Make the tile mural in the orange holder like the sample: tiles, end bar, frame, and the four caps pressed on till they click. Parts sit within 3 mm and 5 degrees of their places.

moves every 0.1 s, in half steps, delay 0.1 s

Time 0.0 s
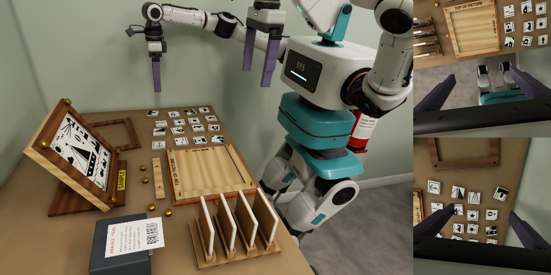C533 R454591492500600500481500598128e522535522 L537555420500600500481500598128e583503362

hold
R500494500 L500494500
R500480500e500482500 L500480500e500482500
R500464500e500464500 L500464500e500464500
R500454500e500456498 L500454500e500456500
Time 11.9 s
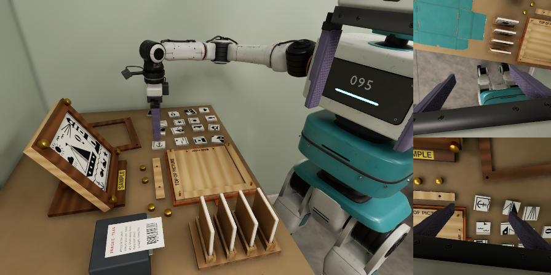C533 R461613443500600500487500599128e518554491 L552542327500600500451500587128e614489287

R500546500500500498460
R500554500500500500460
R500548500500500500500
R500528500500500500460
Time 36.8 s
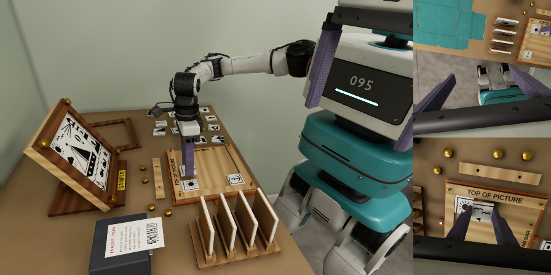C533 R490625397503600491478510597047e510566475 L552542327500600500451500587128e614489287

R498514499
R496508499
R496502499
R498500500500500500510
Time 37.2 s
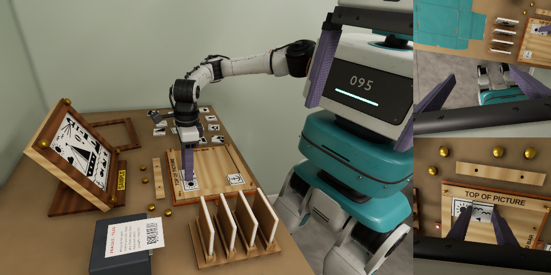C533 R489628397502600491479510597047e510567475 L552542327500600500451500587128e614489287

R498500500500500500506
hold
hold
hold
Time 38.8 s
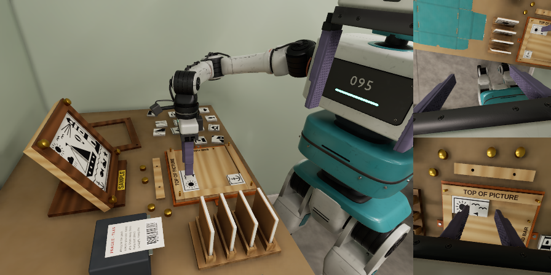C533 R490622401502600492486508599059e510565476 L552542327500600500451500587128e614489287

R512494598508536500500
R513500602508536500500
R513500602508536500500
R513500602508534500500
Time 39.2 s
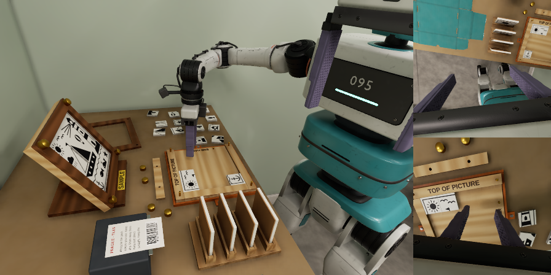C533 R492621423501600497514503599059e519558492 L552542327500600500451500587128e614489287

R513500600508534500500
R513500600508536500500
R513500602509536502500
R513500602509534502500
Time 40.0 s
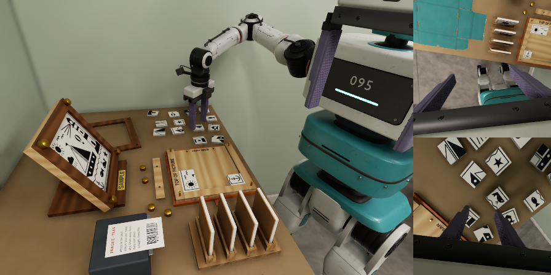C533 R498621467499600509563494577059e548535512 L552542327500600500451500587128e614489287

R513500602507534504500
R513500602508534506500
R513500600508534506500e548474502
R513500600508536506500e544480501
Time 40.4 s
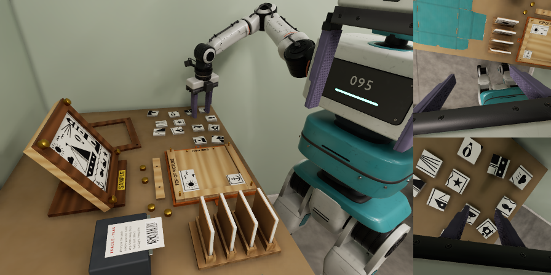C533 R501620490498599514581494558059e561525514 L552542327500600500451500587128e614489287

R511500600508536506500e539482500
R513502602508534508500e537484499
R512504598506534509500
R510512582506534509500
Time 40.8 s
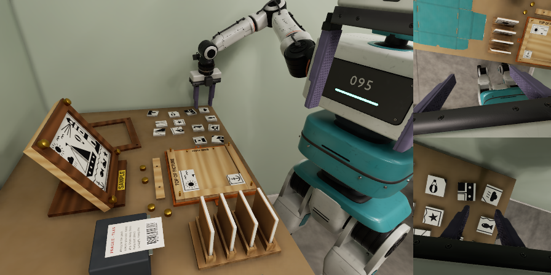C533 R503621512497598520594496534059e570521514 L552542327500600500451500587128e614489287

R507520562506532509500
R504516534505520505500
hold
hold
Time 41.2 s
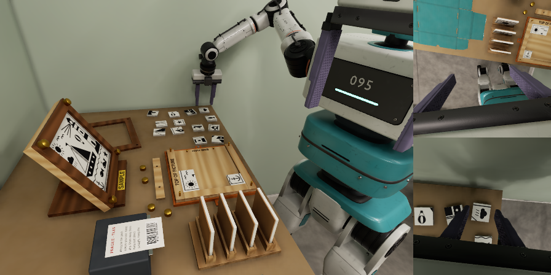C533 R505624523496597523599500515059e572521514 L552542327500600500451500587128e614489287

hold
hold
R498516499
R498530499
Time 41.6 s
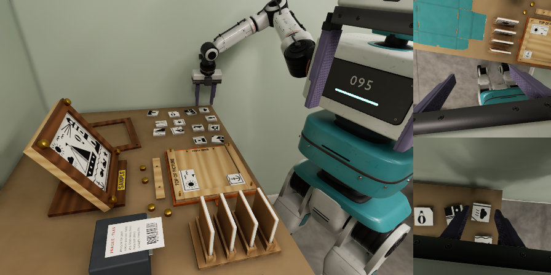C533 R505624523496597524599500516059e572521514 L552542327500600500451500587128e614489287

R500532500
R502526500
R500516500
R500508500
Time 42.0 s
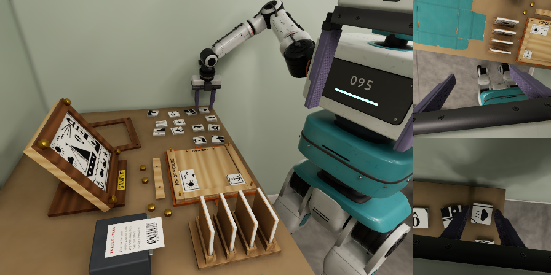C533 R505631523496597524599500516059e569522514 L552542327500600500451500587128e614489287

R500504500
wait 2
R500500500500500500460
R500500500500500500460
R500500500500500500460
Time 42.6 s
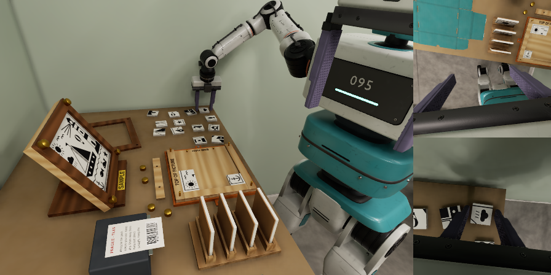C533 R505631523496597524599500516059e568523514 L552542327500600500451500587128e614489287

hold
R500500500500500500460
R500500500500498500490
R500496500500498500490
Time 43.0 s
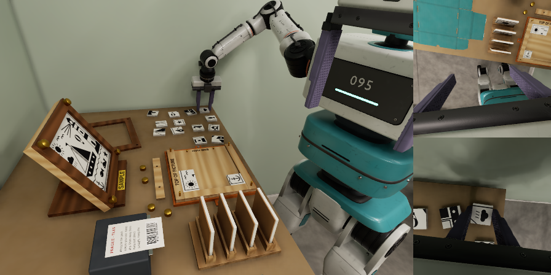C533 R505631523496597524599500516047e568523514 L552542327500600500451500587128e614489287

R500484500500500500490
R499470494500498500500
R500456469495486497500
R499450438492474494500
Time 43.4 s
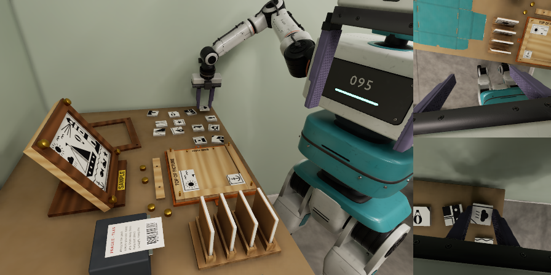C533 R504627522496597523598500519047e570521514 L552542327500600500451500587128e614489287

R499454416490468492500e515498500
R500464401490466492500
R500480395490464494500
R501494390490464494500
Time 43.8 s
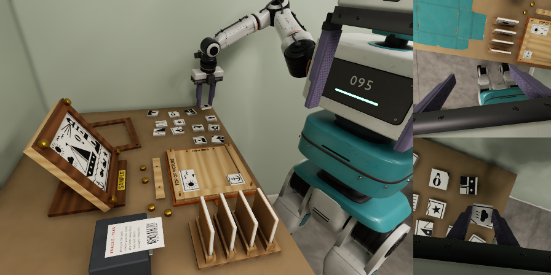C533 R504618503496599516591497542047e573520514 L552542327500600500451500587128e614489287

R499500389489466497500
R499502389489466497500
R499502389489466497500
R499500389489466497500
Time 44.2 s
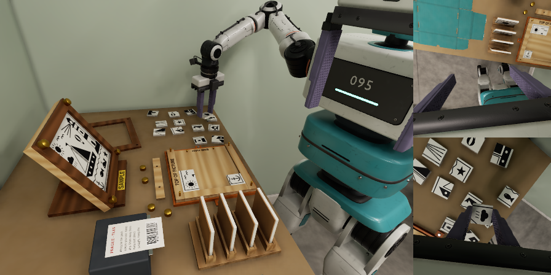C533 R505617478496600507576498565047e566523514 L552542327500600500451500587128e614489287

R499500389489466499500e444542498
R499500389490464501500
R499500389490464501500
R501500388490466501500
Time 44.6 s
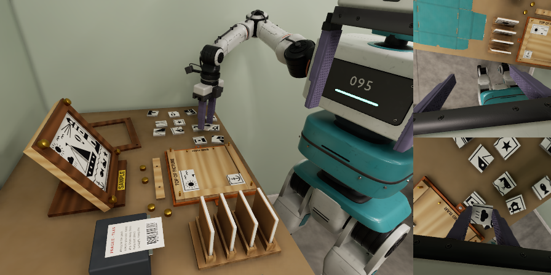C533 R504617454496600499556503583047e553532513 L552542327500600500451500587128e614489287

R499500389490466501500
R499500389490466502500
R499500391488466503500
R499500391489466505500
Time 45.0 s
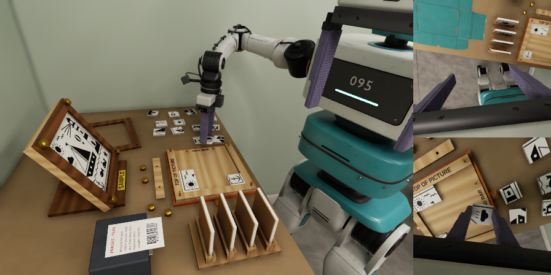C533 R505617429496600491533510594047e536545507 L552542327500600500451500587128e614489287

R499500389489466505500e428554436
R499500389489466505500e432548426
R499500389489466507500
R502504392489466507500
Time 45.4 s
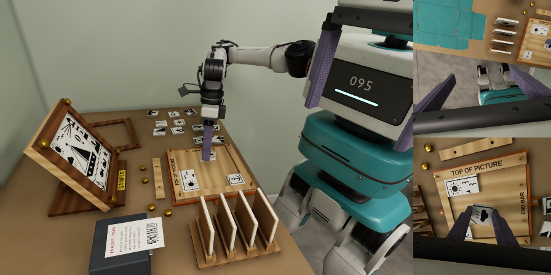C533 R504617405496598482507518598047e520557493 L552542327500600500451500587128e614489287

R500514409490466509500
R499520432490460511500
R499516465496436516500
R499506490500412523500
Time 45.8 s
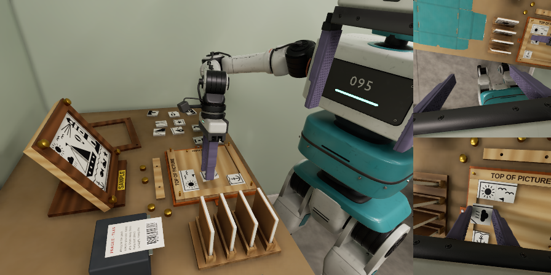C533 R505621387496597475475523594047e511565479 L552542327500600500451500587128e614489287

R500500500503402526500
R500498502504398526500
R500500500505398528500
R500500500505398528500
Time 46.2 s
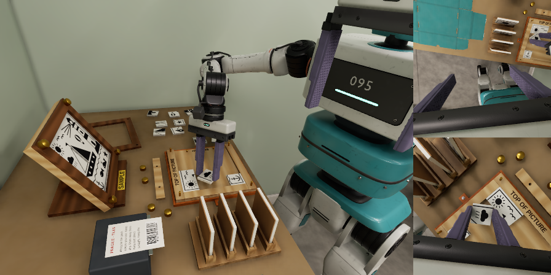C533 R505621387497597474415510551047e511565479 L552542327500600500451500587128e614489287

R500498500505398528500
R500500500504404524500e498488500
R500500500502440516500
hold
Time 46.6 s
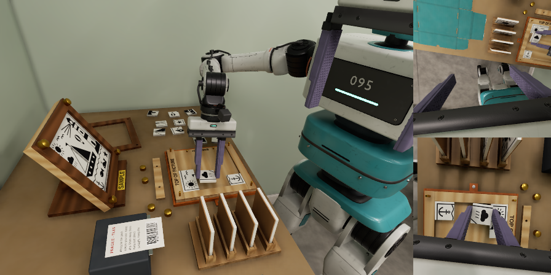C533 R505621387496597474402492482047e511563478 L552542327500600500451500587128e614489287

hold
R500500500500500500500
hold
R500504502500500500504
R500516502
R502528500
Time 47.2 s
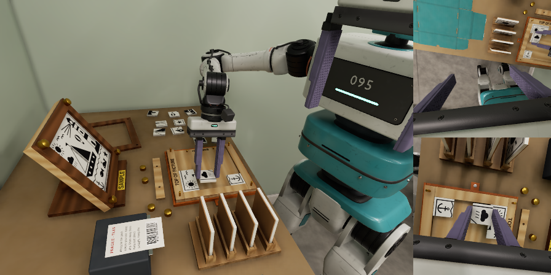C533 R505621387496597474403490479047e511563479 L552542327500600500451500587128e614489287

R500530500
R500524500
R501514498
R501508496
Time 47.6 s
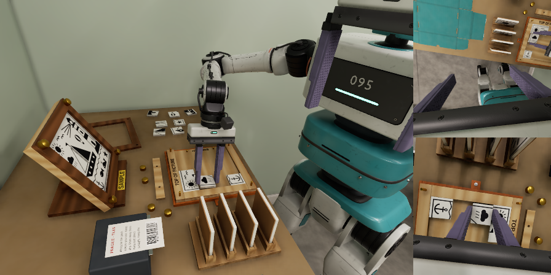C533 R505627387496597474403490479047e512565479 L552542327500600500451500587128e614489287

hold
R500500498500498500510
R501500498500498500506
hold
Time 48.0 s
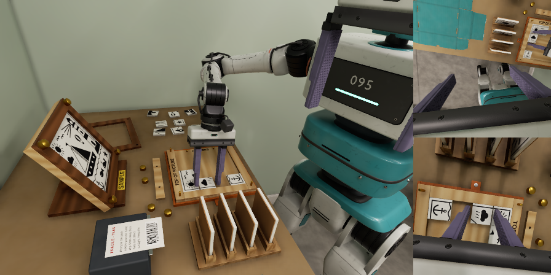C533 R505628386496597474403490478057e511566479 L552542327500600500451500587128e614489287

hold
hold
hold
R498500500
R494500500
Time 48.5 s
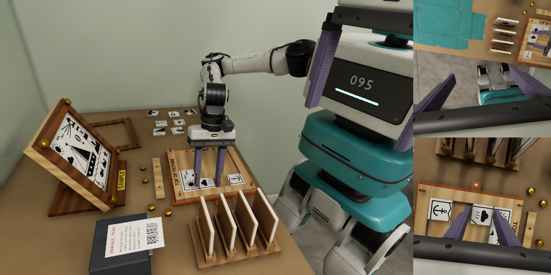C533 R505628386496597474403490478053e511566478 L552542327500600500451500587128e614489287

R491500496
hold
R498500499
hold
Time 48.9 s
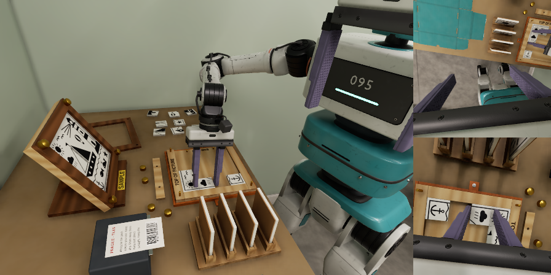C533 R504628385496597474403490478053e511566478 L552542327500600500451500587128e614489287

hold
R500482502
R500468508500502500506
R487464530504502499500
R471470557506502499500
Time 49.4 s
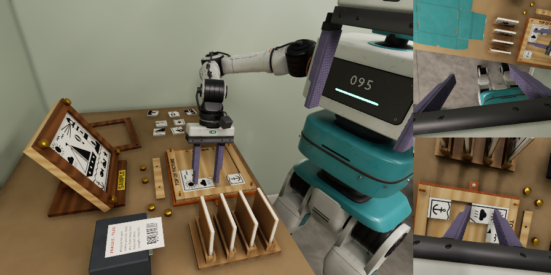C533 R504624386496597474403490479053e511564478 L552542327500600500451500587128e614489287

R457482575508504498500
R451494585508504498500
R450500589507504496500
R450502589508504498500
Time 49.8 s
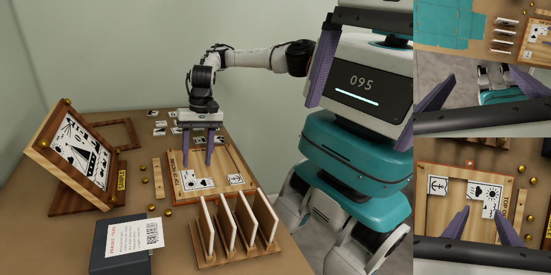C533 R495620401497598479402492481059e516559488 L552542327500600500451500587128e614489287

R450500589508502498500
R450500589508502498500
R448502589508504498500
R450502589508504500500
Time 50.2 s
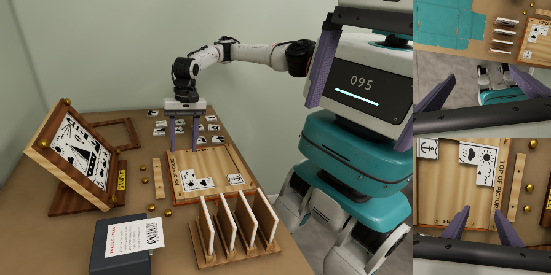C533 R484620421498599484402495482059e523554496 L552542327500600500451500587128e614489287

R450500589510504499500
R450500589510504499500
R450500587508504498500
R450500589508504498500
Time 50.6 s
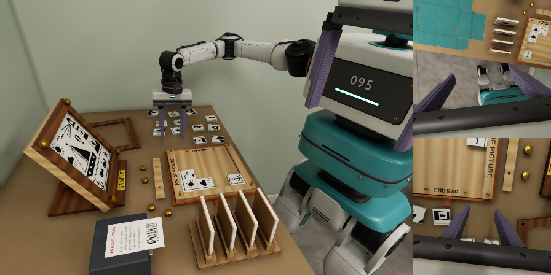C533 R473620440499600491401498485059e527551500 L552542327500600500451500587128e614489287

R450504589508504500500
R451510585508504500500
R458518570508504500500
R470522551508504500500
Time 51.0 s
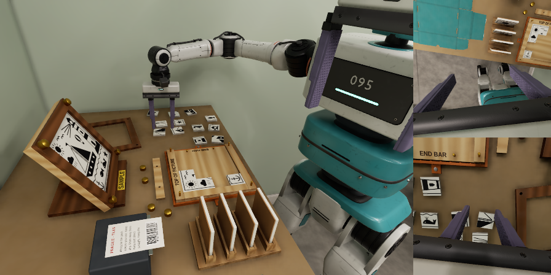C533 R462621460500600496401500488059e527551500 L552542327500600500451500587128e614489287

R485516529506502500500
hold
hold
hold
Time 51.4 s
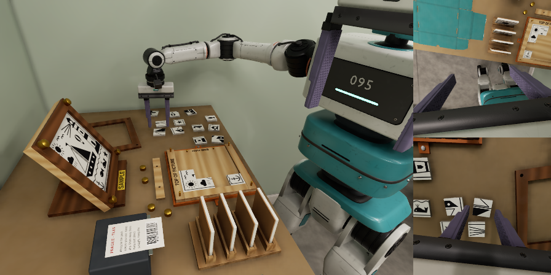C533 R458624467501600500401501489059e525552499 L552542327500600500451500587128e614489287

hold
hold
R500516500
R500530500
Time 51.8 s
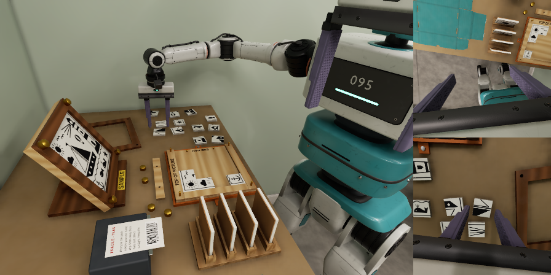C533 R458625467500600500401500489059e525552499 L552542327500600500451500587128e614489287

R500534498
R500526500500500502500
R500516500
R498508500
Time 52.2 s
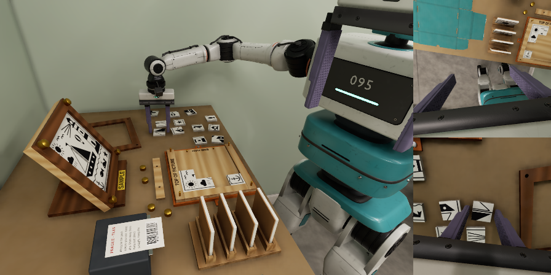C533 R458631467500600500401500489059e525554499 L552542327500600500451500587128e614489287

hold
R500502500
R500500500500500500460
R500500500500500500460
R500500500500500500460
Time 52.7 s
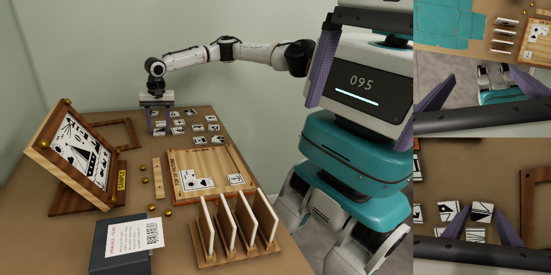C533 R458632467500600500401500489059e525554499 L552542327500600500451500587128e614489287

hold
R500500500500500500460
R500500500500500500490
R500496500500500500490
R500484500500500500490
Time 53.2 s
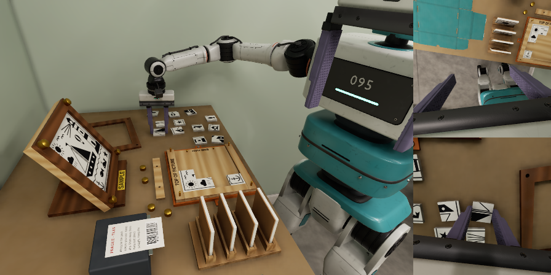C533 R458632467500600500401500489047e525554499 L552542327500600500451500587128e614489287

R503468497
R515458478500498500500
R529452453500496502500
R541454434499496502500
